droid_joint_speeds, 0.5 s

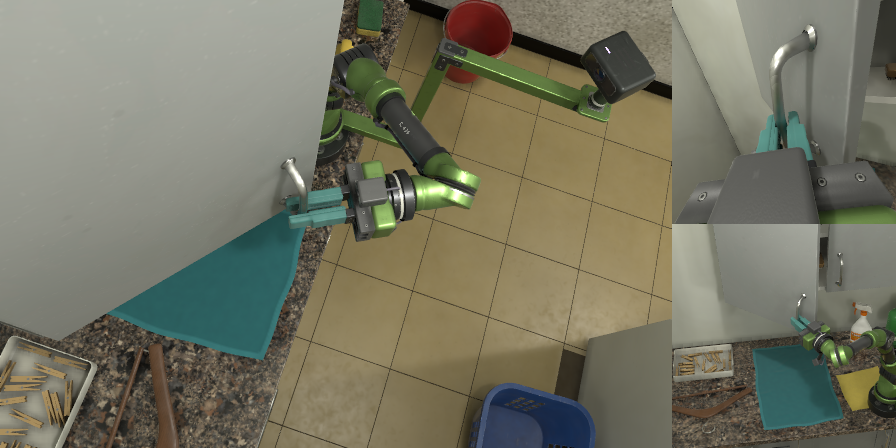R joints -32 19 14 51 -145 129 21, 420 74 630, 49 -87 -2, -87 -49 2, 13. Camera 668 130 1374, -32 0 -95, -31 95 10

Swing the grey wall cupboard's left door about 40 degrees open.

[-0.03, 0.06, -0.02, -0.10, -0.01, -0.01, -0.04, 1.00]
